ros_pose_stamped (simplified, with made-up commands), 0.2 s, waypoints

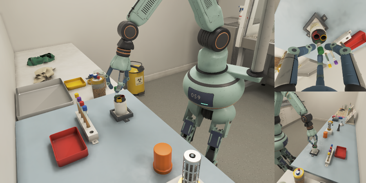R 465 -216 142, 27 -12 -96, 96 -5 28, 29, tips 0 -23 146, 20 11 146, -20 11 146. Base. Camera 1002 418 554, -64 -61 -47, -66 75 -5
pose: {position: {x: 0.4652, y: -0.2155, z: 0.1416}, orientation: {x: 0.723, y: 0.675, z: 0.059, w: 0.137}}
gripper: {position: 0.0294}
thumb: {thumb_x: 0.0000, thumb_y: -0.0228, thumb_z: 0.1459}
index: {index_x: 0.0200, index_y: 0.0110, index_z: 0.1458}
middle: {middle_x: -0.0196, middle_y: 0.0110, middle_z: 0.1458}
base: {forward: 0.0000, left: 0.0000, turn_left: 0.000}

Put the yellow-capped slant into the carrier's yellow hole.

gripper: {position: 0.0312}
thumb: {thumb_x: 0.0000, thumb_y: -0.0233, thumb_z: 0.1459}
index: {index_x: 0.0206, index_y: 0.0123, index_z: 0.1469}
middle: {middle_x: -0.0203, middle_y: 0.0122, middle_z: 0.1466}
base: {forward: 0.0003, left: 0.0000, turn_left: 0.000}
